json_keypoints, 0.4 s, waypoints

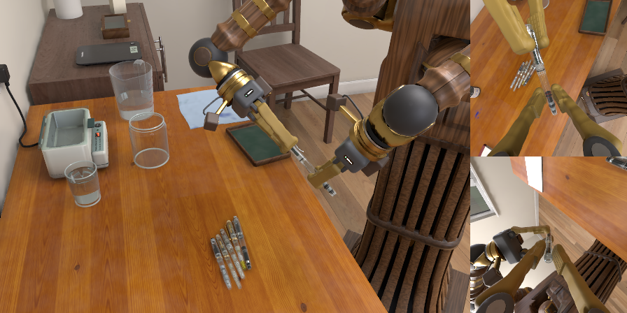R 501 -225 229, 7 82 -56, -60 -42 -68, 12. L 507 -152 186, -6 -57 -82, -100 9 0, 11. Camera 1113 33 666, -70 -42 -58, -51 86 0
{"right": {"points": [492.9, -323.3, 296.9, 510.9, -217.8, 240.1, 491.8, -231.3, 218.2]}, "left": {"points": [513.6, -83.8, 284.8, 491.6, -150.3, 186.2, 522.3, -153.2, 186.1]}}

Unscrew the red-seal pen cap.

{"right": {"points": [492.9, -325.1, 296.5, 498.9, -220.5, 237.2, 503.9, -231.7, 221.3]}, "left": {"points": [513.6, -84.1, 285.0, 496.9, -151.0, 186.3, 516.8, -152.9, 186.2]}}
